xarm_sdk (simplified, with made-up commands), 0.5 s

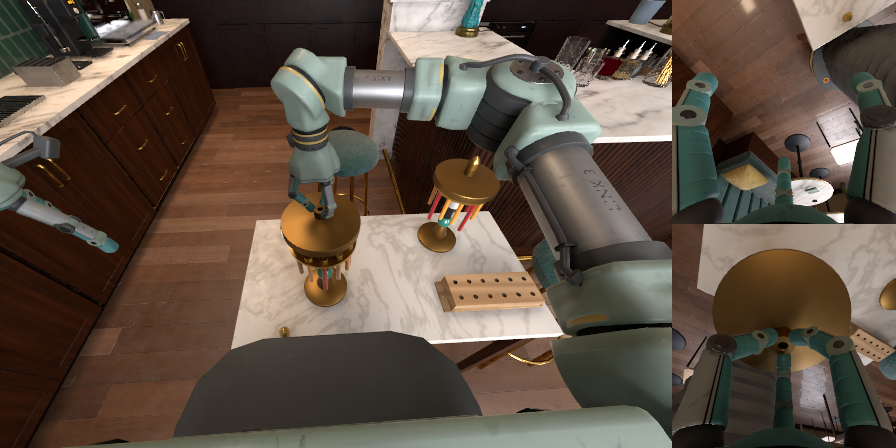R 481 11 373, -5 -4 -100, -2 -100 4, 19, tips 0 -16 145, 12 8 145, -19 11 147. L 334 401 460, 0 0 -100, 0 -100 0, 142, tips 0 82 147, 71 -41 147, -71 -41 147. Base. Camera 104 -1 759, 64 -4 -76, -6 -100 0
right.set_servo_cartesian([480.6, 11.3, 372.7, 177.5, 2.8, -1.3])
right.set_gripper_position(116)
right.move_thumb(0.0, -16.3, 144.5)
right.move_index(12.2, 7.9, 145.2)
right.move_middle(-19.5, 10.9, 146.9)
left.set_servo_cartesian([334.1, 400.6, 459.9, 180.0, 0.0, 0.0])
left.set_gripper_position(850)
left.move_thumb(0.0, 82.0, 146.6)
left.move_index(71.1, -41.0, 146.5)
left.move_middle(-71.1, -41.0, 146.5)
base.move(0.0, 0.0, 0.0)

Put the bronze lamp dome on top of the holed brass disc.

right.set_servo_cartesian([480.5, 11.5, 358.1, 177.5, 2.8, -1.3])
right.set_gripper_position(26)
right.move_thumb(-2.0, -6.2, 139.5)
right.move_index(-4.4, 6.7, 137.0)
right.move_middle(10.5, -5.3, 125.7)
left.set_servo_cartesian([333.8, 400.4, 460.0, 179.9, 0.0, 0.0])
base.move(0.0, 0.1, 0.0)
